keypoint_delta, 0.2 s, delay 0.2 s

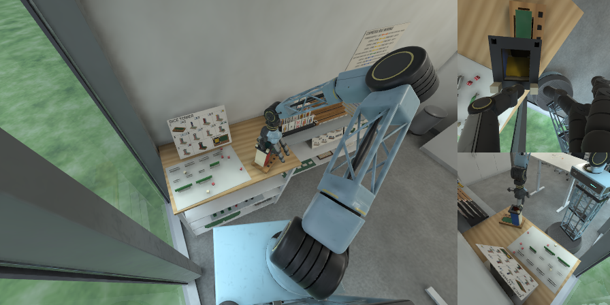R 239 846 667, 5 100 -3, 79 -6 -61, 36, tips 0 -31 175, 30 113 166, 0 29 178, -30 114 166. Camera 1086, 0 80 60, 100 0 0

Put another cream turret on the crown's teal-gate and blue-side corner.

R466475484495500501507500503t500498500i500511491m500501501r500510491
